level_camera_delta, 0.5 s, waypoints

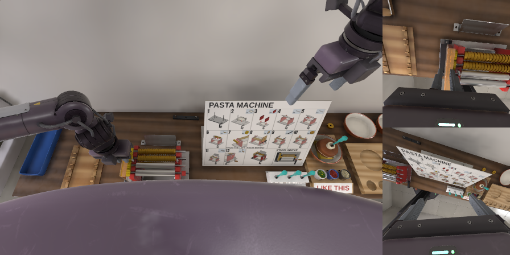R 277 330 259, 0 100 0, 94 0 34, 110. L -242 625 193, 1 100 -1, 100 -1 0, 16. Base. Head 0 63. Camera 768, 0 89 45, 100 0 0

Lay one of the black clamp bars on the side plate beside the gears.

R500500500 L494447504499517501540 B500500500
